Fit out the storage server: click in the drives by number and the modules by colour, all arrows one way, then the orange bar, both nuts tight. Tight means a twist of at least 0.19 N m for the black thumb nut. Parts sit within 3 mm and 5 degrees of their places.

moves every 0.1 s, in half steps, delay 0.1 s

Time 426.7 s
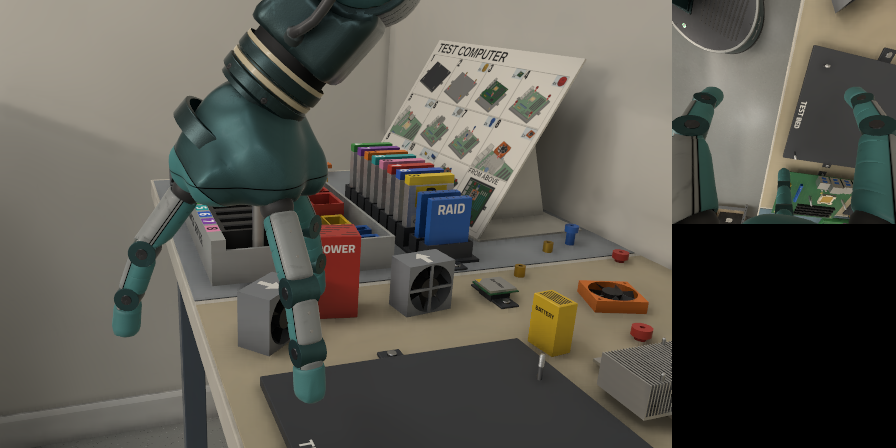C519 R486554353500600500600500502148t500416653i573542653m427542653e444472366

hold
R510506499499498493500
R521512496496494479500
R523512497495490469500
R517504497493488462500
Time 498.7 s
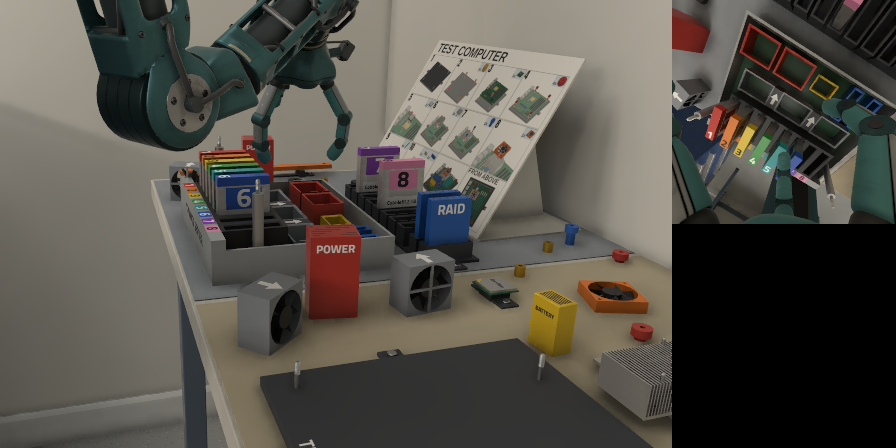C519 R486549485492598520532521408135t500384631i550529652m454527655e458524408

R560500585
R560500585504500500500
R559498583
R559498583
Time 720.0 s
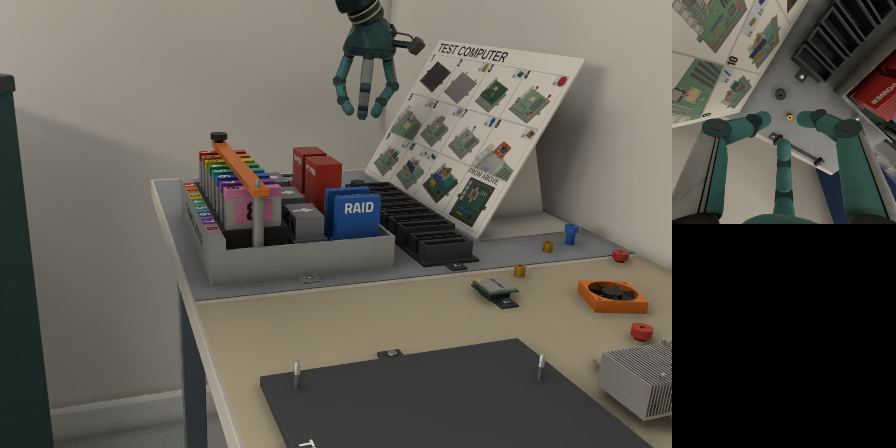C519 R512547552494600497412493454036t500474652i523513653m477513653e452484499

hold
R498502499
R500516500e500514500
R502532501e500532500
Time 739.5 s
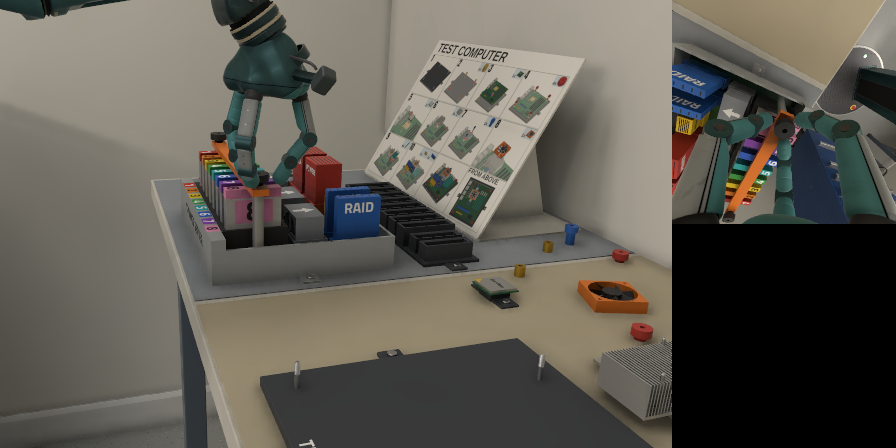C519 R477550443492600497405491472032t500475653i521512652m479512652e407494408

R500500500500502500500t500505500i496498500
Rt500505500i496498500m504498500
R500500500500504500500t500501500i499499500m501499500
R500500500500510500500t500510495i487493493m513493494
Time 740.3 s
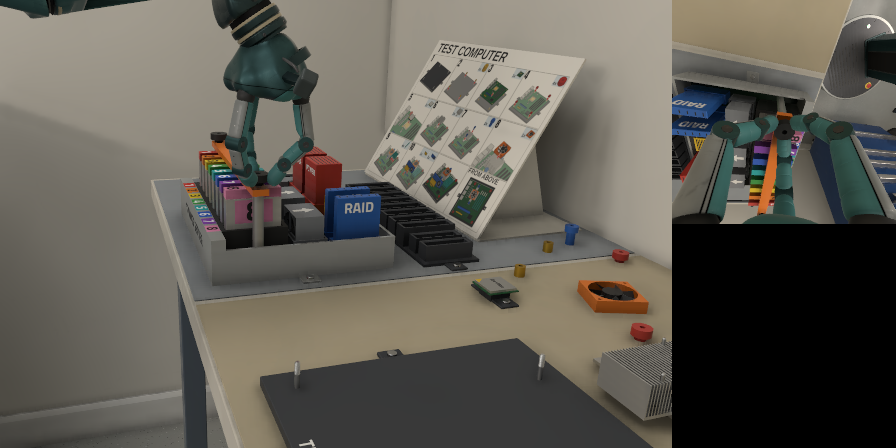C519 R477550443491600501401491508018t500483651i515509651m484509652e408494409

R498498500500620500500t500523487i471484479m530483478
R500498500498620500500
R500498502498620500500
R500498502500620500500
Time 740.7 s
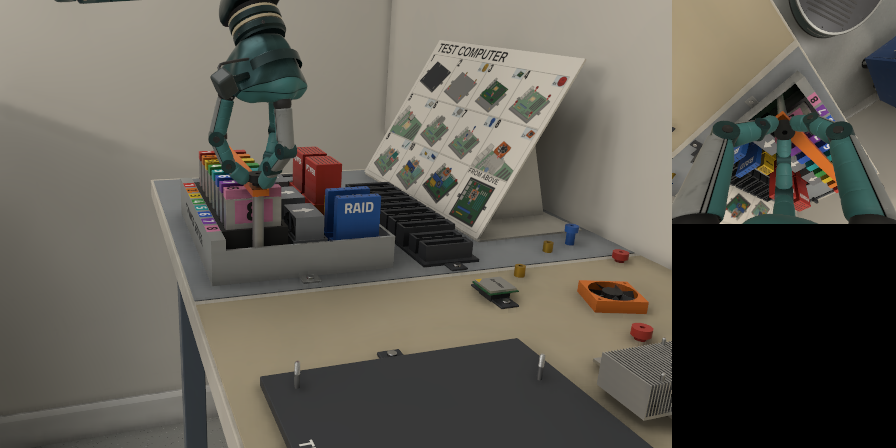C519 R477550442495600507444491582018t500484651i515508651m484509651e414488416

R500498502500620500500
R502498502500622502500
R502498502500620502500
R502498502502620500500
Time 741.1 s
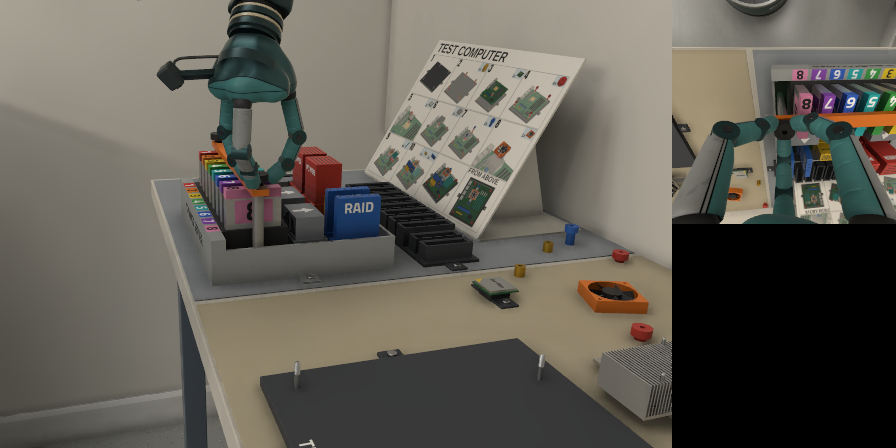C519 R477550443503600508529491595018t500484651i515508651m484509651e424478421

R502498502502620500500
R502498500502620502500
R504498500502622502500
R504498500502622500500
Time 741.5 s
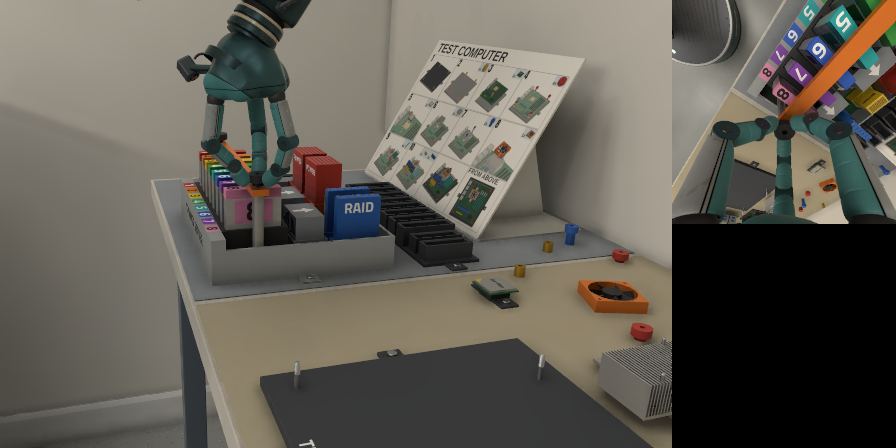C519 R476550443509600503592491537018t500484651i515508651m484509651e432469420

R504498500502622500500
R504498498502620500500t500522487i472485480
R504498498502620500500
R504498498502622498500
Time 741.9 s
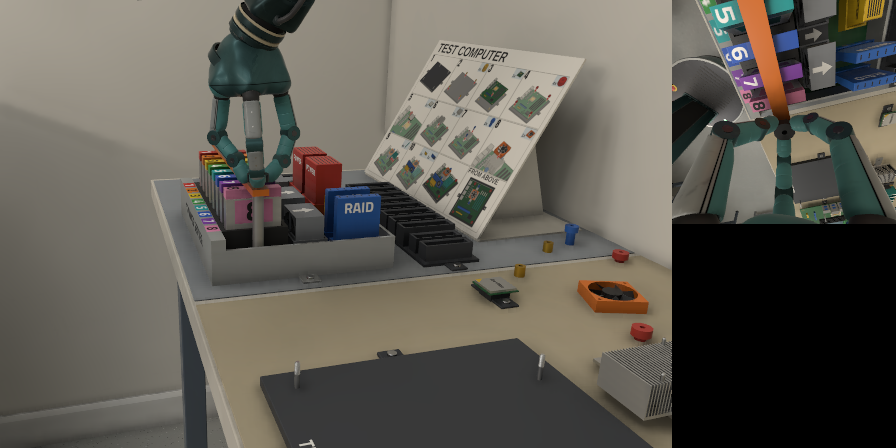C519 R477550443507600494587491451018t500484651i515508651m484509651e429476413

R502498498502622498500
R502498496502620498500
R502498496502620498500i471485479
R500498496502620498500
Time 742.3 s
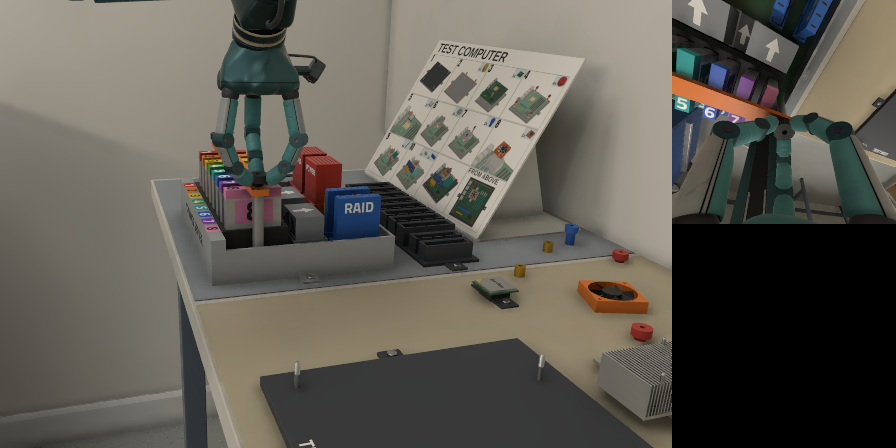C519 R477550443501600490516490402018t500484651i514508651m484509651e420487407

R500498496500620498500
R500498496500616498500
R500498498500604498500
R500498500500562496500i472485479m530483477
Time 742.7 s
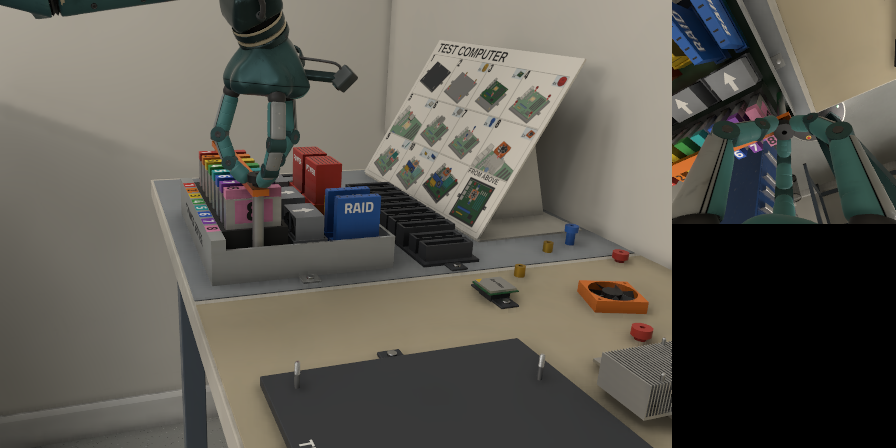C519 R477550443493600493435490425018t500484651i514508651m484509651e411493406

R500498500500522498500i472485479
Ri472485480
Ri472485479
Ri471485480
Ri471485480
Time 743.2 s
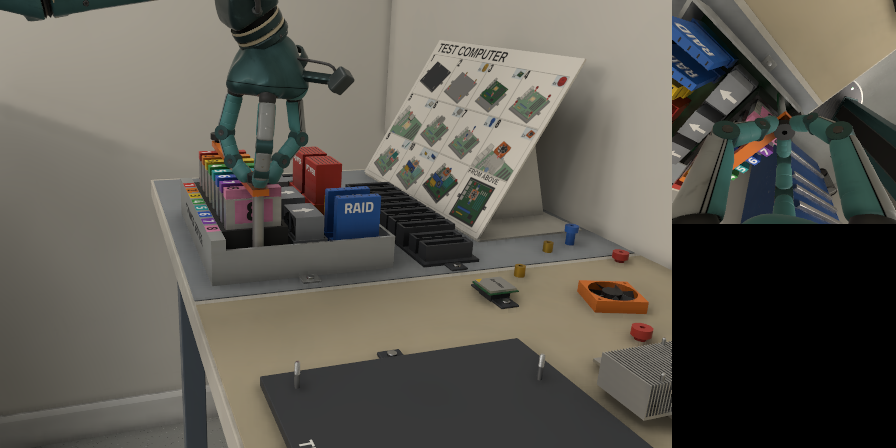C519 R477551443493600495422491438018t500484651i514508651m484509651e409494406

R498496500i471485480
Ri471485480
Ri471485480
Ri471485480
Rt500521488i471486480
Rt500520489i473486481m529483479
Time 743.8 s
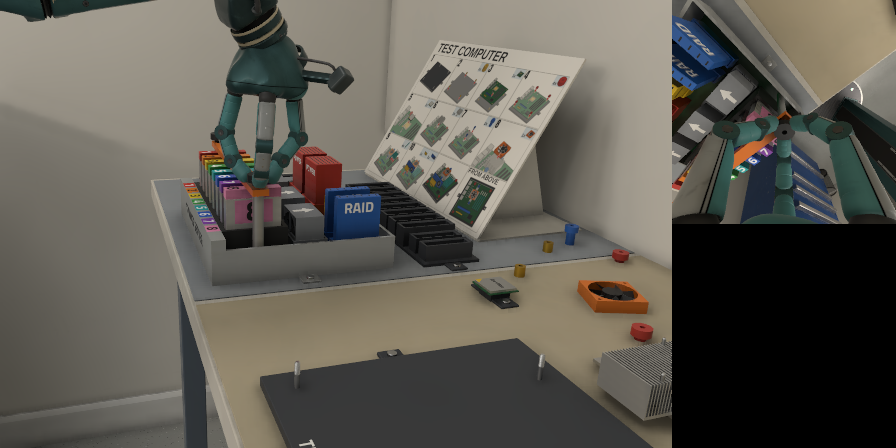C519 R477550443493600495422491438018t500484651i514508651m484509651e408494406

R498496502500498500500t500510495i486493492m515491491
Rt500500499i499500500m501500500
R498496502500494500500t500499500i501500500m499500500
R498498502500486500500t500499500i501500500m499501500
R498500500500456500500t500499499i501500499m499501499
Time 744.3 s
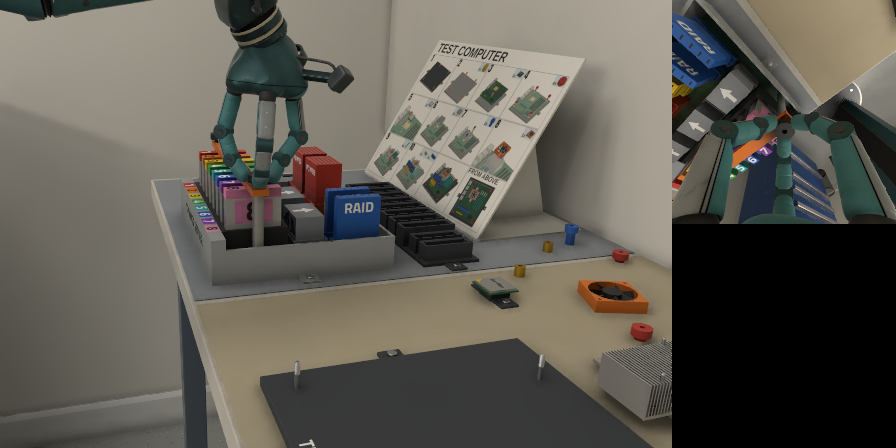C519 R477550443493600494424491436022t500481651i517510652m483510652e408494406

R498500500500416500500t500498499i501501499m498501499
R498500500500390500500t500498500i502501499
R500500500500382500500t500498500
R502498498500380500500t500499500
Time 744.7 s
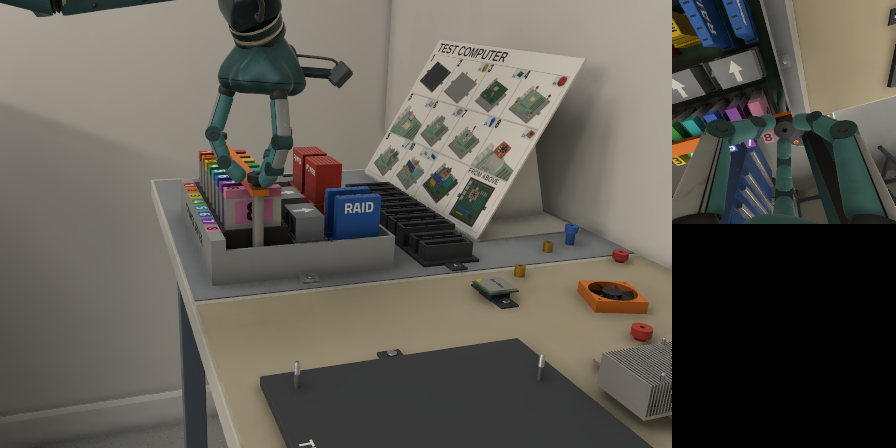C519 R477550443497600491468491406026t500479651i519511651m481511651e412492405

R500498500500380500500
R500500500500380500500t500498501i501501501m499501501
R500500500500382502500i502501501
R500500500500382502500t500497501m498501501
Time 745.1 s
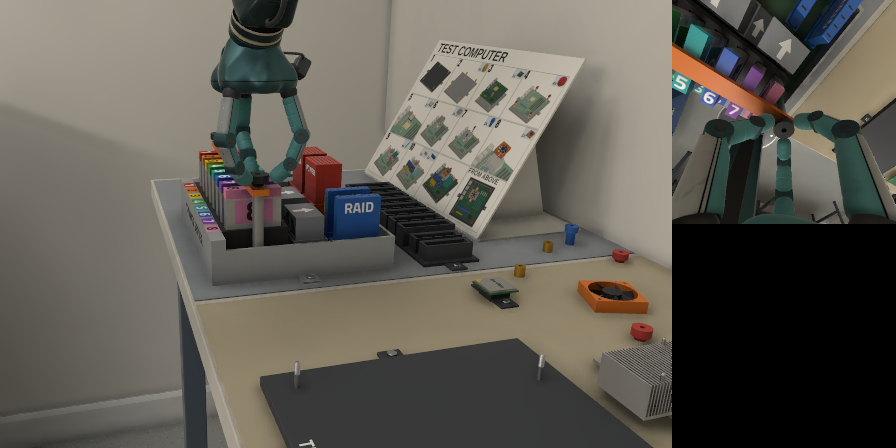C519 R477550443506600492554490417028t500478651i519511651m480511651e422485408

R500498500500380500500
R498498500500380500500
R498500500500382502500
R500500500500382502500
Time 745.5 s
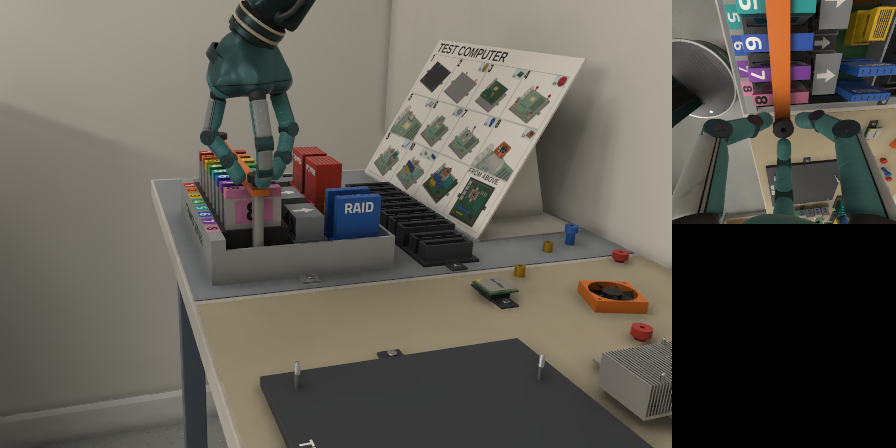C519 R477550443509600499599490490032t500475652i521512652m479512652e431474415

R500498500500382500500
R500498500500380500500
R500500498500380500500
R500500500500380500500
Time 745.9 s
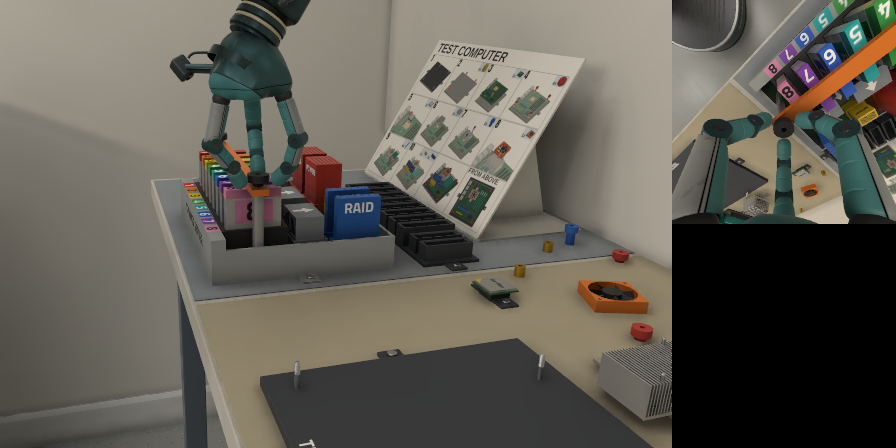C519 R477550443506600507570491571032t500475652i521512652m479512652e431470421

R500500500498382498500
R500500500498382498500
R500502500500380500500
R500500500500380500500
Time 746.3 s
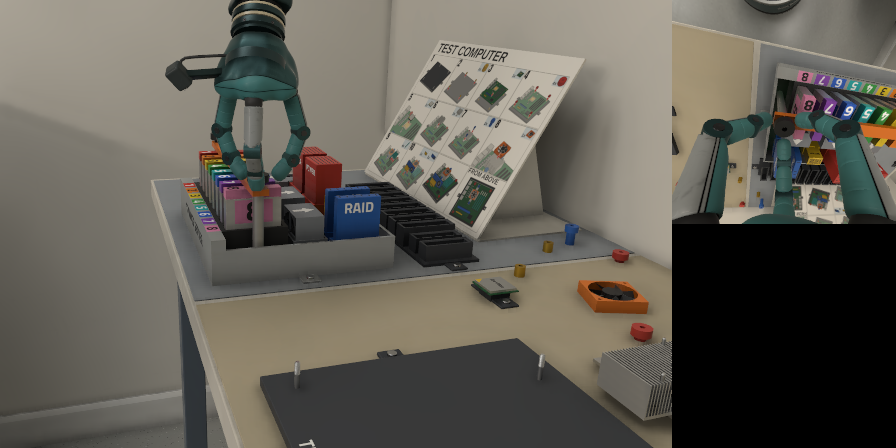C519 R477550443499600509489491599032t500475652i521512652m479512652e421481420

R500500500500380500500
R498500500500382500500
R498500500500380498500
R500500500500382498500
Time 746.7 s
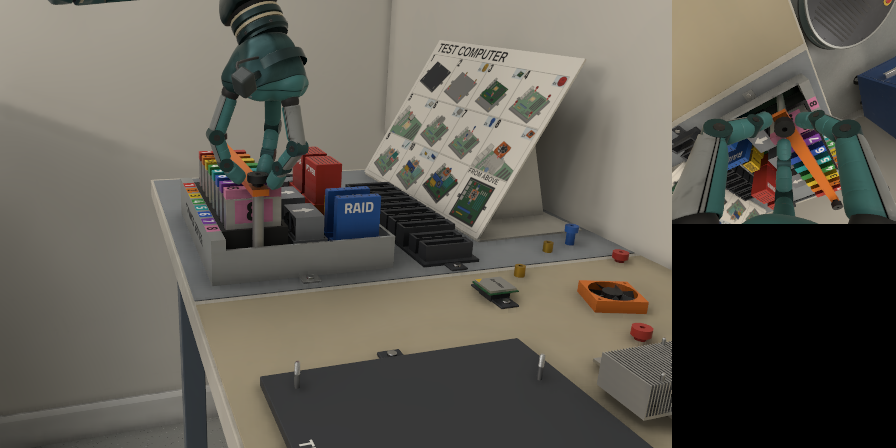C519 R477550443491600505416490553032t500475652i521512652m479512652e412490414

R500500500500386498500
R502500500500412498500
R502502498500458498500
R500500498500488500500
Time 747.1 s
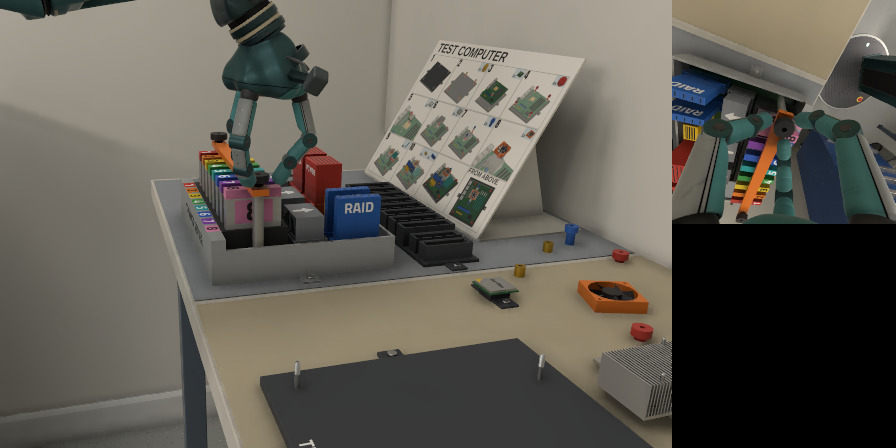C519 R477550443492600498403491476032t500475652i521512652m479512652e407494408

hold
R500500500
hold
hold
hold
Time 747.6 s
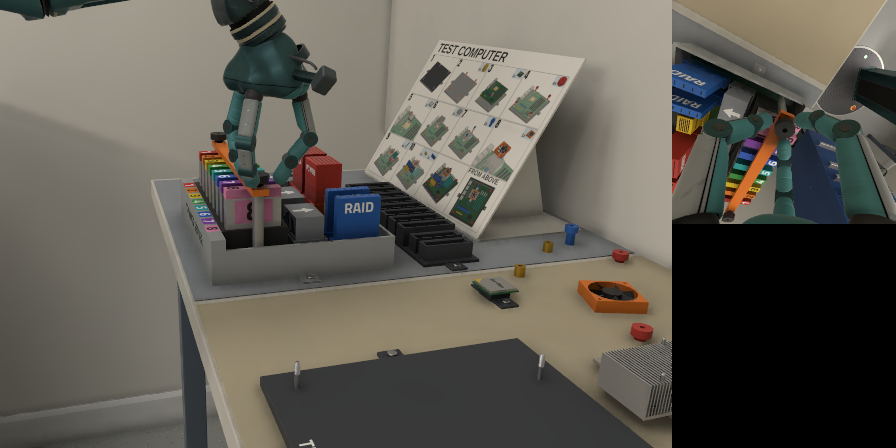C519 R477550443492600497405491471032t500475652i521512652m479512652e407494408

hold
R498502500
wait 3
R500500498500502500500t500504500i497498500m504498500
hold
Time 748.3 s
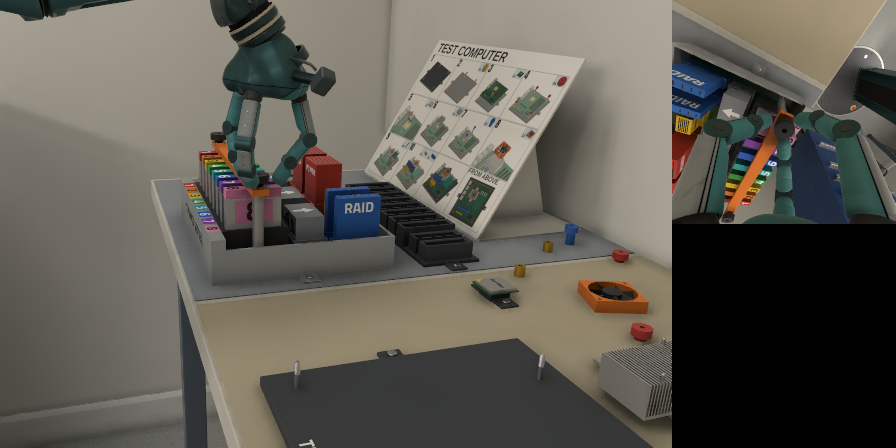C519 R477550443492600497405491471032t500475652i521512652m479512652e407494408

R500500500500502500500t500504500i497498500m504498500
R500500500500504500500t500504500i497498500m504498500
R500500500500508500500t500504500i497498500m499500500
R500500500500520500500t500508496i490494495m511493494
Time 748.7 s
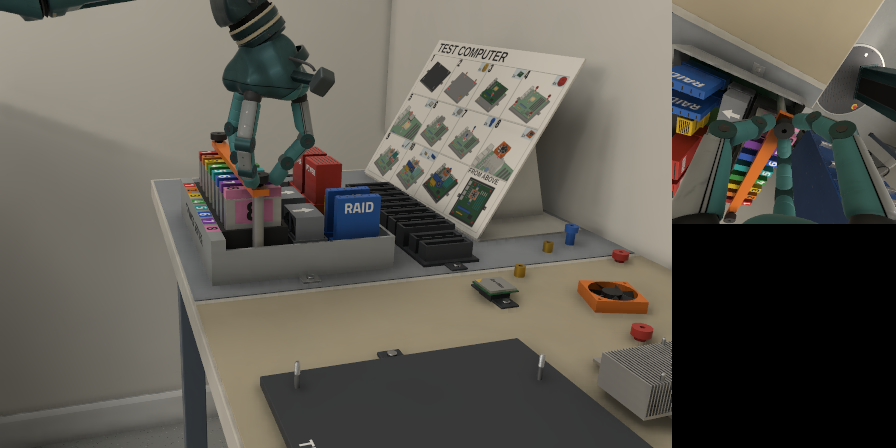C519 R477550443492600498404491473024t500480652i518510652m482510653e407494408

R500502500500560502500t500517491i478487486m524486485
R500500498500598502500t500521487i474485481m529483480
R500498498500614500500t500521488i473485481
R500498498500620500500t500523486i470483477m531482477
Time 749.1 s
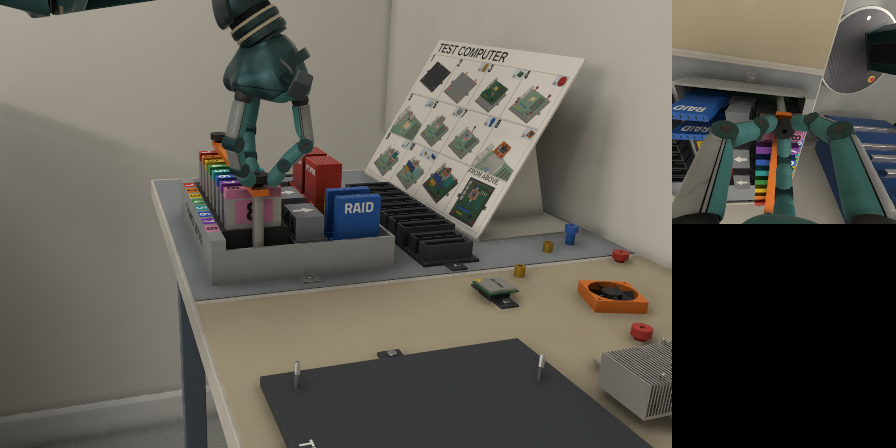C519 R477550443490600502402490515019t500483651i515509651m484509651e409493410

R498498498498620500500t500527483i466480472m534480472
R498498498498620500500t500528482i464479469m536479469
R498498500500620500500
R498498500500620500500
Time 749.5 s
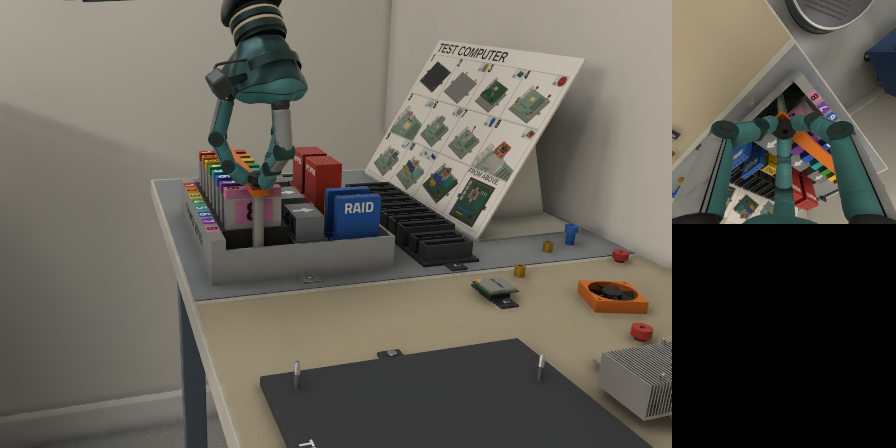C519 R477551443495600508450491586018t500484650i515509651m485509651e416486417

R498498500500620500500
R498498500500620500500
R500498502500618502500
R500498502500618502500
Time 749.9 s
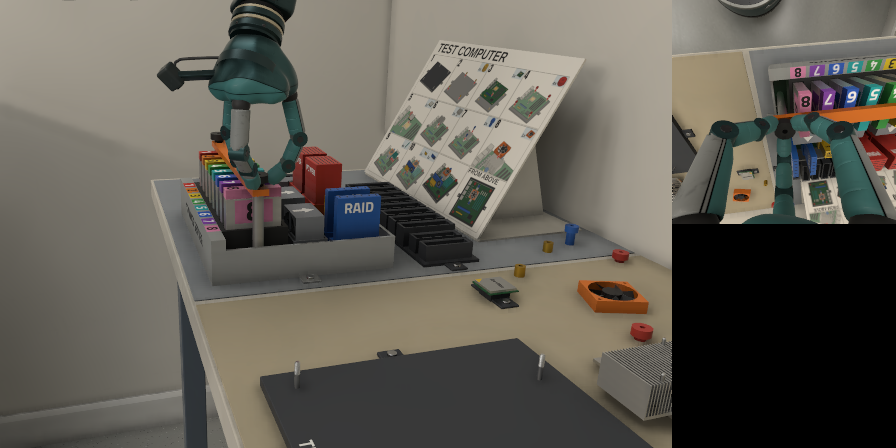C519 R477551443504600508536491593017t500484650i515509651m485509651e426475421

R500498502500620500500
R500498502500620500500
R502498502500620500500
R502498502502620498500
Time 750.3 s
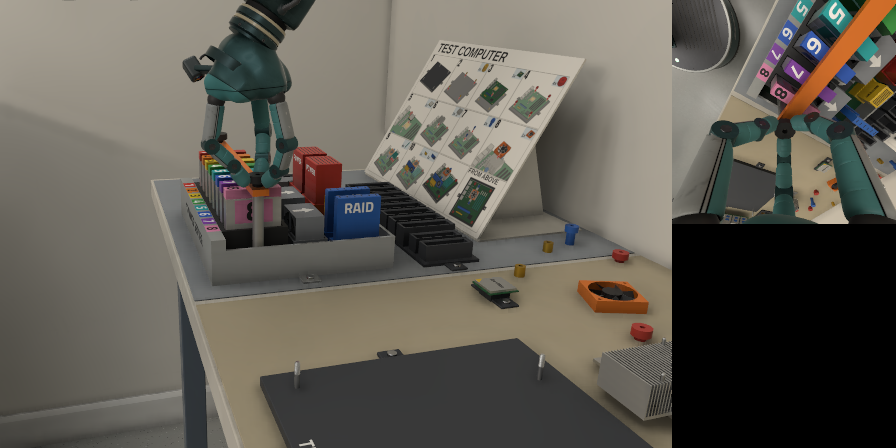C519 R477551443508600502595491530017t500484650i515509651m485509651e433469419

R502498502502620498500
R504498500502620500500
R504498500500620500500
R504498500500620498500m535480470
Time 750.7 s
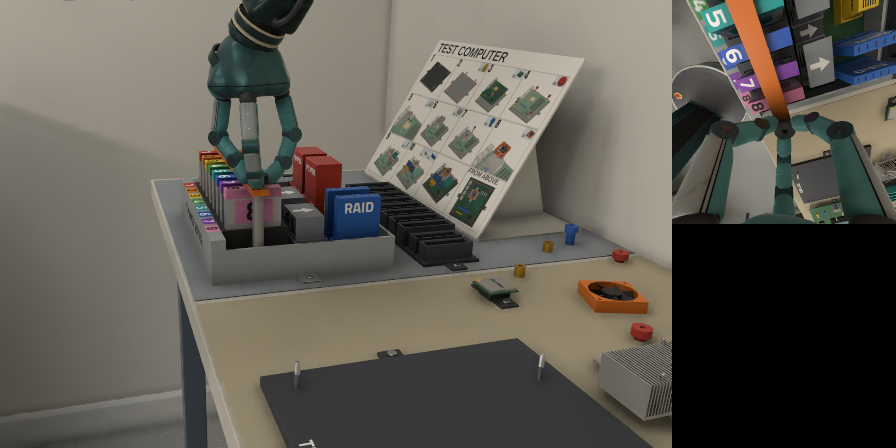C519 R477551443507600495583491445017t500484650i515509651m485509651e428479411

R504498500500620498500
R504498498500618498500
R502498498500620498500
R502498498500620498500
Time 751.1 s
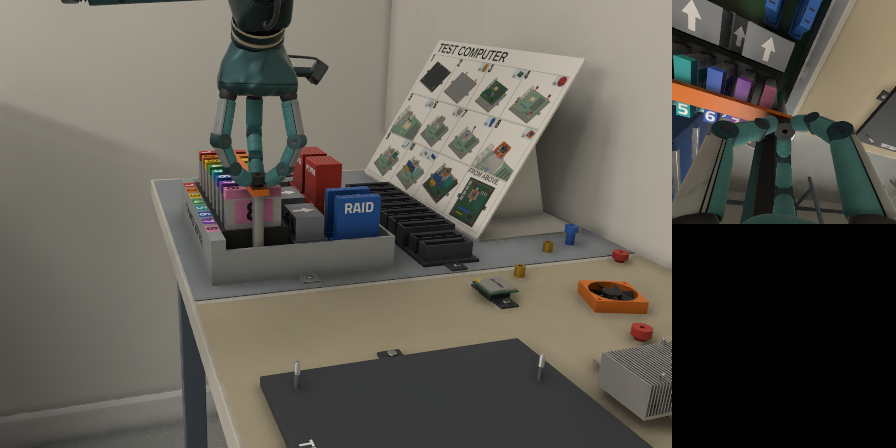C519 R477551443500600491509491401017t500484650i515509651m485509651e417489406

R502498496500616500500
R502498496500610498500
R502498498500570498500
R500498498500528498500
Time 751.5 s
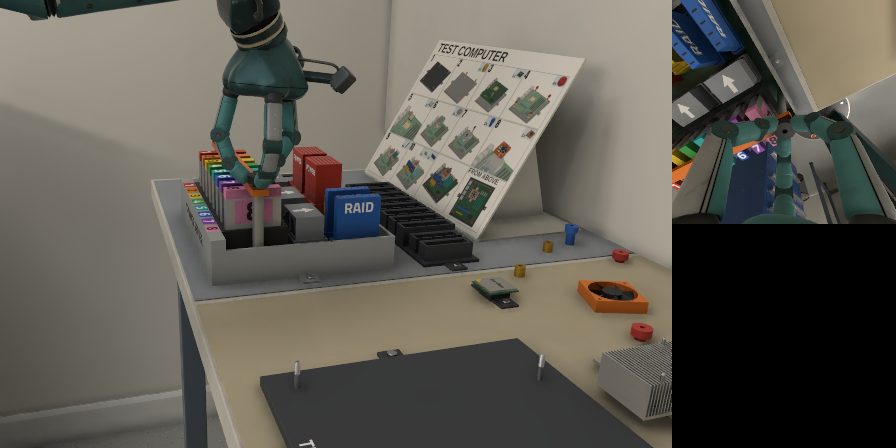C519 R477551443493600494430491429017t500484650i515509651m485509651e409494406

hold
hold
R500498498498496502500t500522487i470482477m530484478
R500498498498494502500t500509496i487492493m513493493
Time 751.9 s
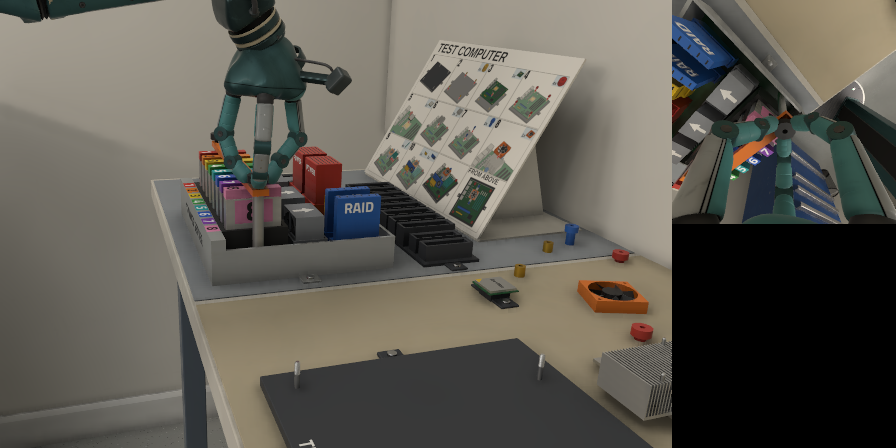C519 R477551443494600495421492439017t500484650i515509651m485509651e408495406

R500498498500488500500t500499500i500500501m500500501
R500498498500478500500t500499500i501500500m499500500
R498500498498440502500t500499499i501501499m500500499
R498502498498400502500t500498500i501501499m500500499
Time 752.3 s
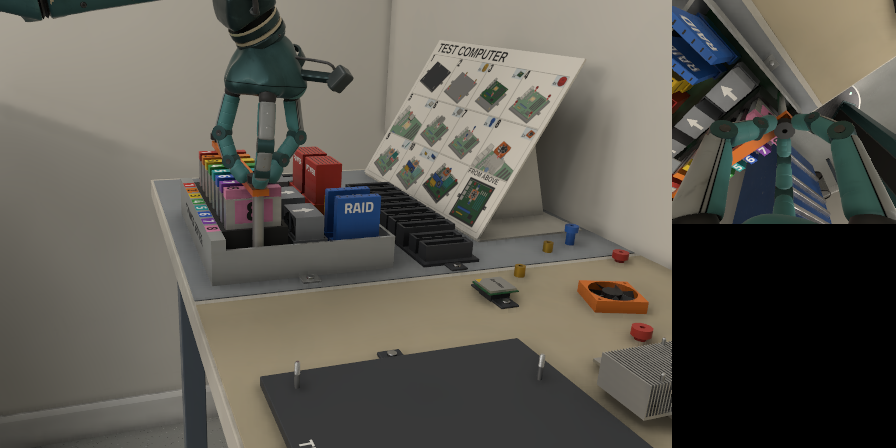C519 R477550443494600494427492432022t500481651i517510652m482510652e408494406

R498502500500382502500i502501500m499500499
R498502502502380502500
R498500500502380500500t500500499
R498498500500380500500
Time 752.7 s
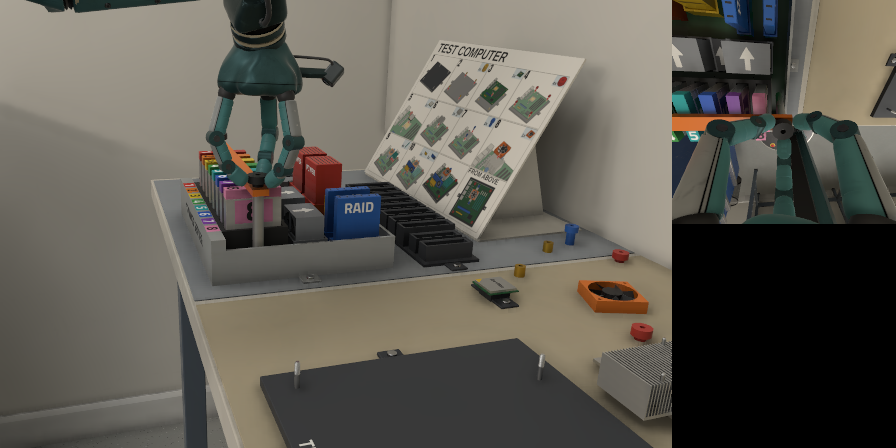C519 R477551443500600490498490400026t500479651i518511651m481511651e416490406

R498500500500380502500
R498500500500380502500t500501500
R500500500500382500500t500502500
R500498500500380500500t500500501m499501500
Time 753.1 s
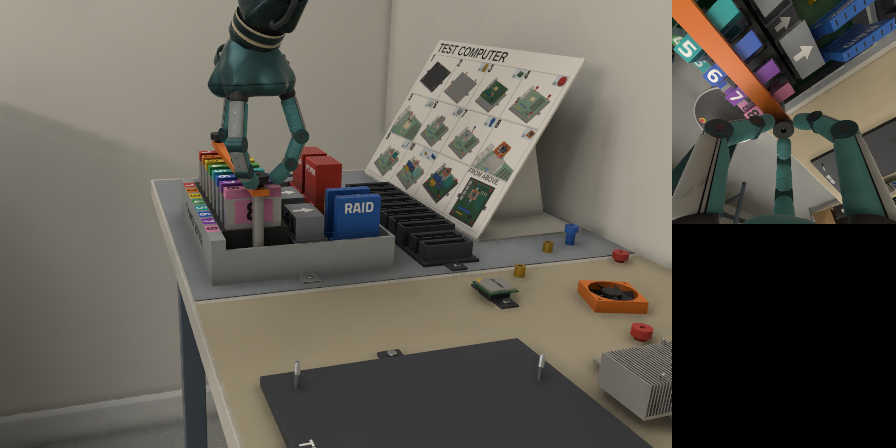C519 R477551443507600494577491437026t500479650i519511651m482511651e426481410

R498498500500380500500
R500498498500382500500
R500500500500382500500i501501500
R500500500498380500500t500499500m499501500
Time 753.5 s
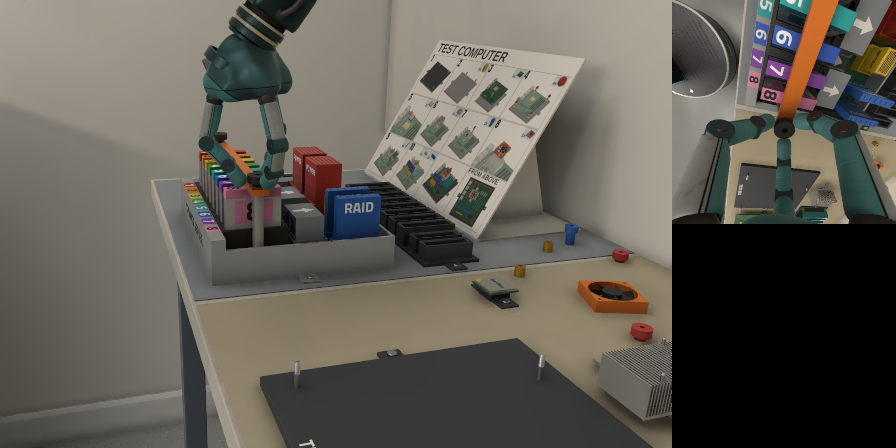C519 R477551443509600502597490520027t500479651i519511651m481511651e432471418

R500500500498380500500t500499500i501501500m499501501
R500500500500382500500t500498501
R500500500500380500500t500498501i501501501
R498500500498380500500t500498501m499500501
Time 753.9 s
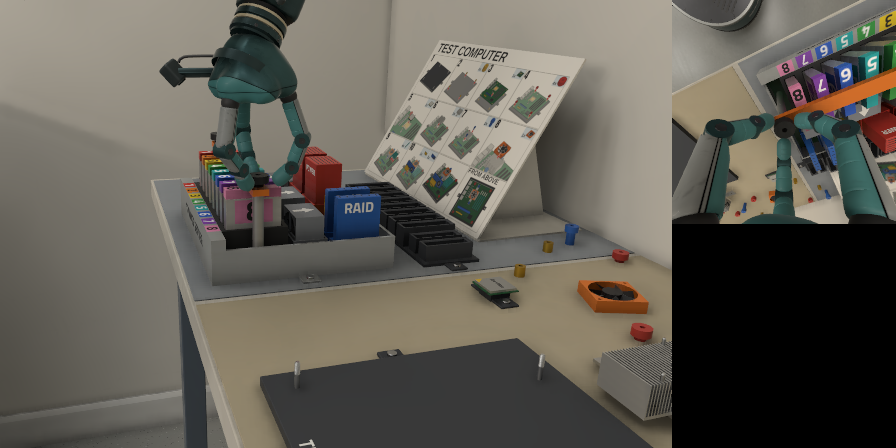C519 R477551443504600509545490589030t500478652i520512652m479512652e428474421

R500500500498380500500
R500500500500380500500t500499500i501500500
R500500500500382498500
R500500500500382498500
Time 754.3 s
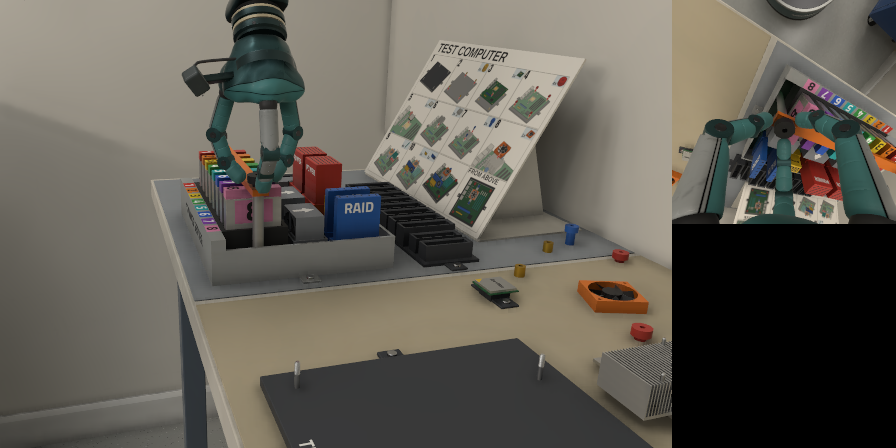C519 R477551443496600509458490590032t500476653i521512652m478512653e417484418

R500500500500380500500
R500500500500380500500
R500500500500384498500
R500500500500392498500
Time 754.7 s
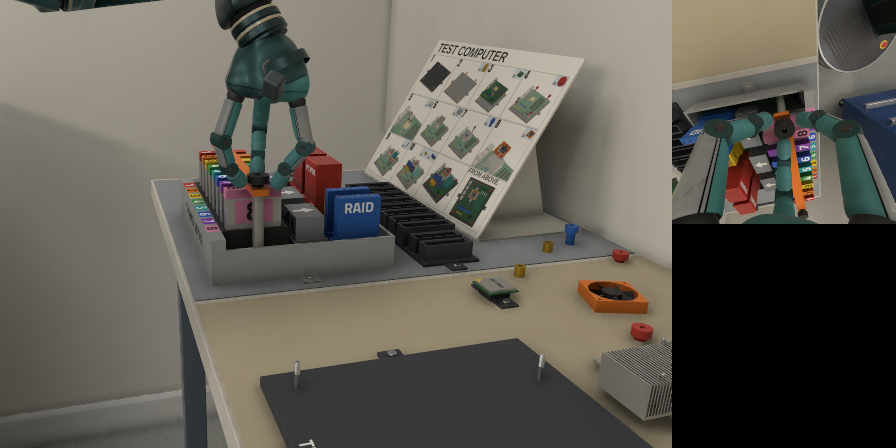C519 R477550443490600502403490524033t500475652i522512652m478512653e409492411

R500500500500430498500
R500500500500472498500
hold
hold
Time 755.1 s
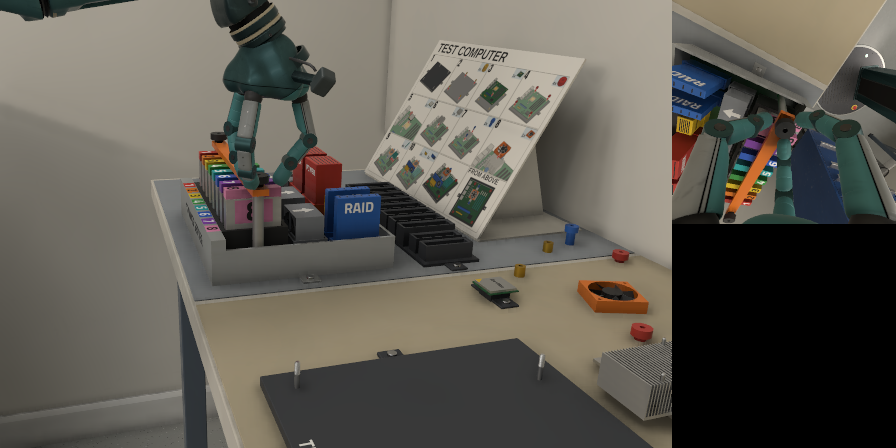C519 R477550443492600498405492471033t500475652i522512652m478512653e407494408

R500500498500502502500t500502500i498499500m503498499
Rt500505500i496498500m505497499
R500500500500502500500m505497500
R500500500500504500500t500505500i496498500m504498500
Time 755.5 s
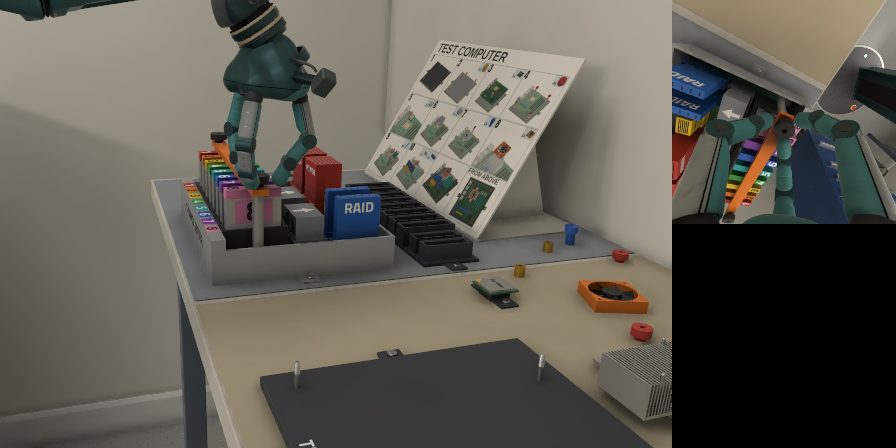C519 R477550443491600498404491472029t500477652i520512652m481511652e407494408

R500500500500510500500t500502500i498499500m501500500
R500500500500522500500t500507497i490494495m510494495
R498502498500558500500t500514492i482489489m519489488
R500500498500596500500t500512494i485491491m516490491
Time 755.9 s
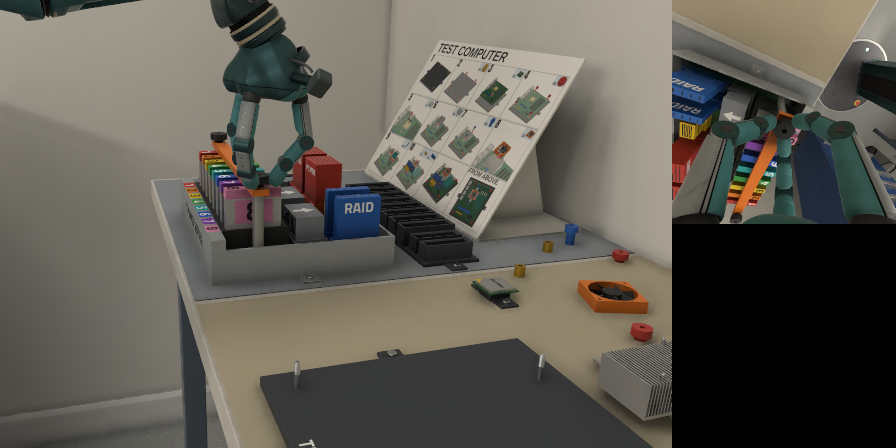C519 R477550443491600498402491480022t500481652i517510652m483510652e407494408

R500500500500616500500t500513493i484491490m518489489
R500498500500620500500t500518490i478487486m524486484
R500498500500620500500t500521488i474485482m528484480
R500498500500620500500t500525485i470483478m531482476
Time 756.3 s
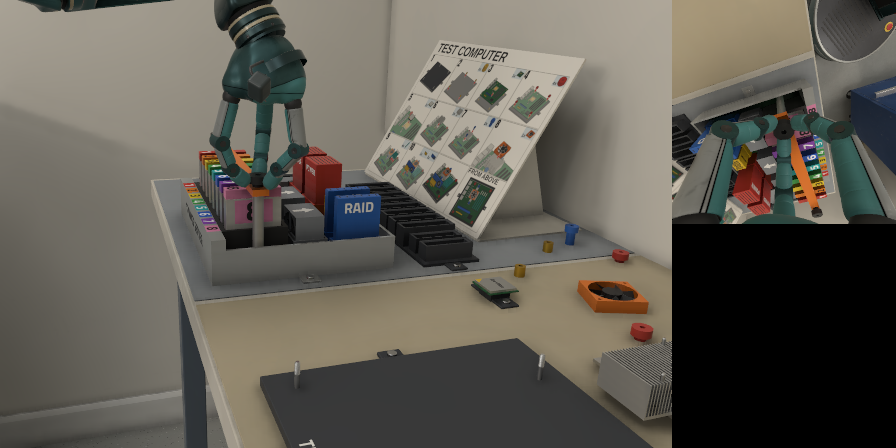C519 R477551443493600506418491556019t500483651i515509651m484509652e411490414

R500498500500620500500t500527483i467481474m534480472
R500498500500620502500i467481473m535480471
R502498500500618502500
R502498500500620500500
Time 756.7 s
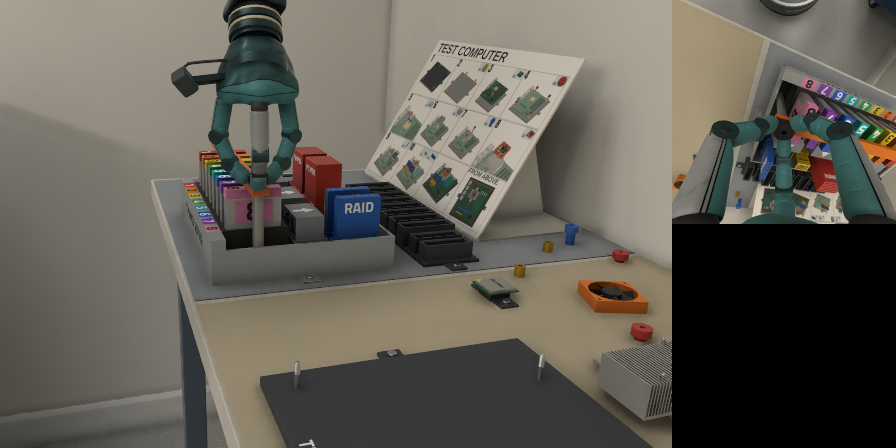C519 R477551443500600509492491599018t500484650i515508651m484509651e421481420

R502496500500620500500
R502496500502620500500i467481473m536479470
R502496500502620500500
R502496498502620500500
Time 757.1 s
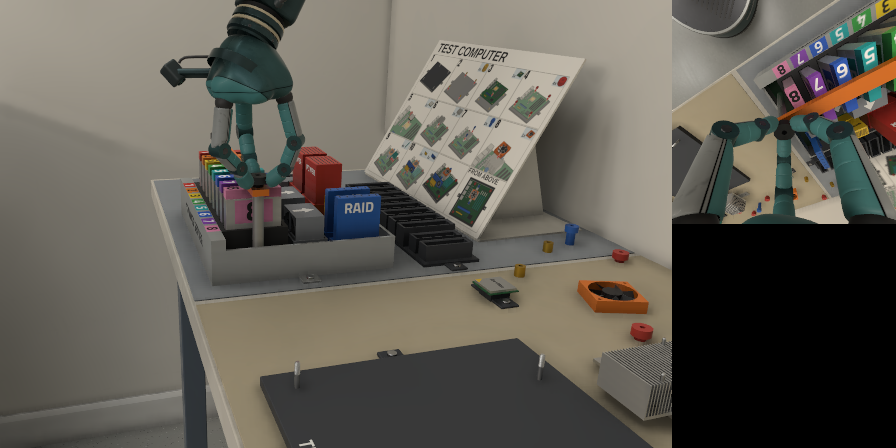C519 R476551443507600505572491569018t500484650i515509651m484509651e431470421

R502496498504622500500
R502496498504622500500
R502496498502622500500
R502496498502620498500
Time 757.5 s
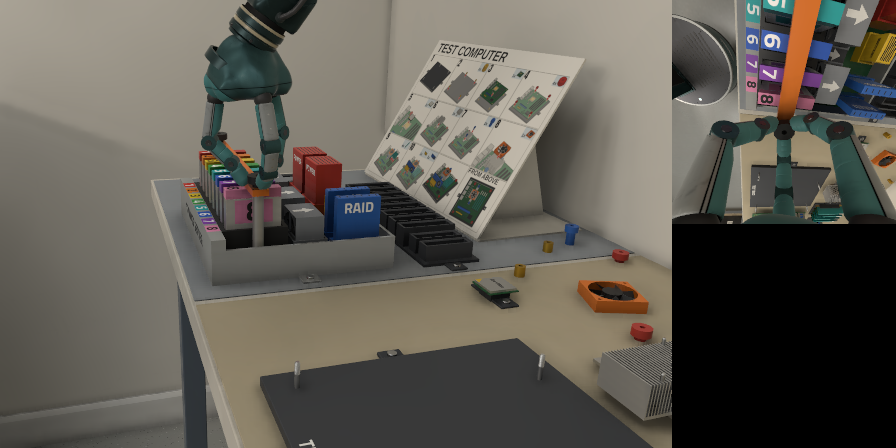C519 R477551443509600498599491487018t500484650i515509651m484509651e431473415

R502496498502622498500
R500496496502622498500
R500496496502620498500
R500496498502620498500
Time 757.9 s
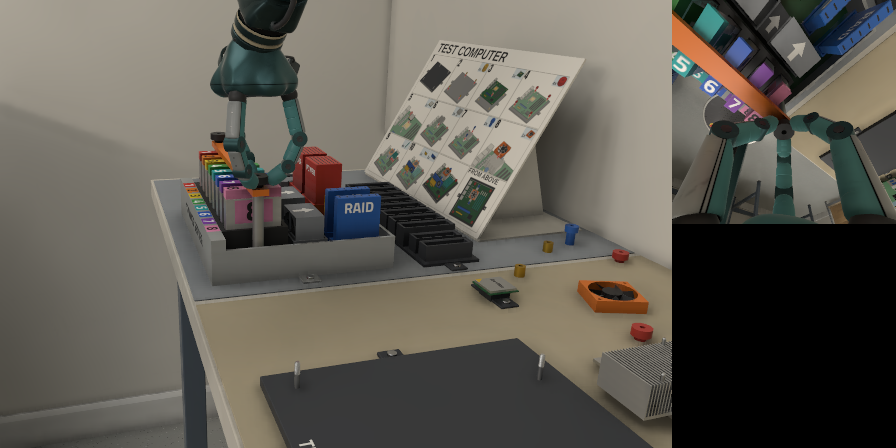C519 R477551443504599491551490415018t500483651i515509651m485509651e423484409

R500496498502622496500
R500496498502622496500
R500496498502618496500
R500496498500610496500
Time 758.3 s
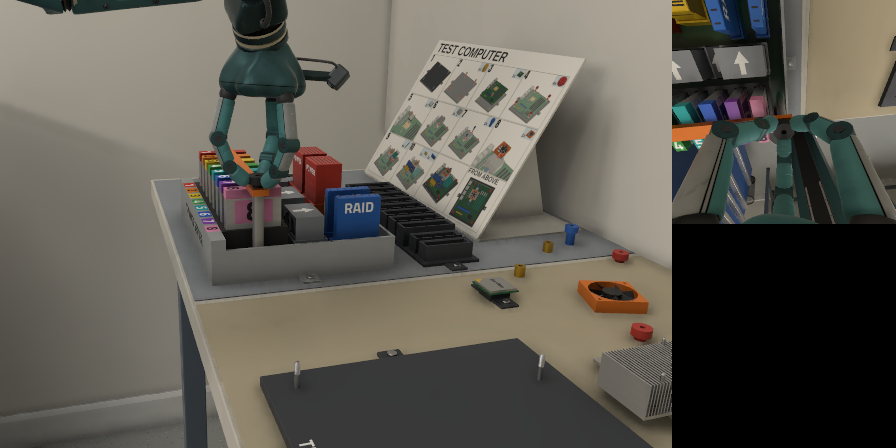C519 R477551443496599491465490407018t500483651i515509651m485509651e413492406

R500496500500572496500
R500496500500528498500
hold
R500496500500500498500
